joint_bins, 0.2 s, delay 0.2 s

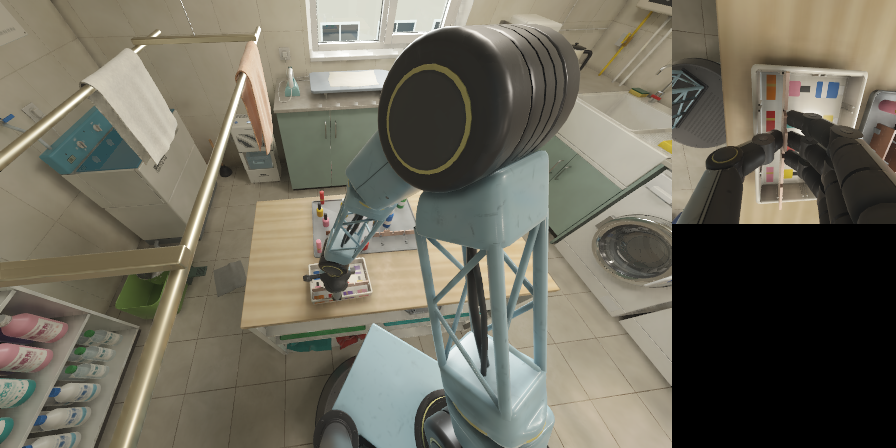R joints -54 31 11 136 -46 11 69, 275 410 62, 7 6 -100, 77 63 10, 0, tips 0 -11 175, 30 9 177, 0 10 177, -30 10 178. Torso joints 552. Base. Head 31 53. Camera 3 242 875, 51 31 -80, 51 -86 0

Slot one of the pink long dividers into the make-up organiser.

123 131 122 128 126 124 130 0 128 128 128 128 128 128 128 128 128 128 128 128 128 128 128 128 128 128
